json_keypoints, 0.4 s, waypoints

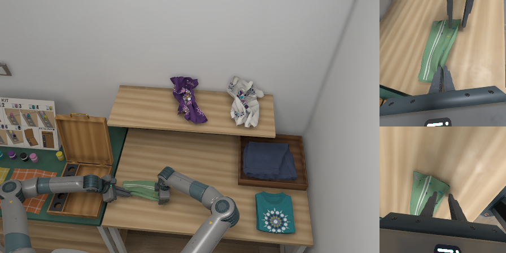R 630 -128 29, 6 21 -98, -96 -24 -11, 37. L 636 50 20, 32 -48 -82, -91 -39 -12, 6. Base. Camera -204 -434 1637, 64 11 -76, 16 -99 -1
{"right": {"points": [623.0, -153.3, 146.4, 657.5, -121.2, 32.5, 602.6, -135.1, 26.2]}, "left": {"points": [597.7, 107.6, 117.8, 623.7, 44.9, 17.9, 647.6, 55.2, 21.2]}, "base": [0.0, 0.0, 0.000]}

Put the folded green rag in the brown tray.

{"right": {"points": [638.6, -161.5, 155.9, 660.4, -124.1, 39.3, 603.8, -158.0, 36.5]}, "left": {"points": [598.0, 107.5, 116.3, 623.3, 45.0, 16.2, 647.6, 55.4, 19.4]}, "base": [0.0, 0.1, 0.000]}
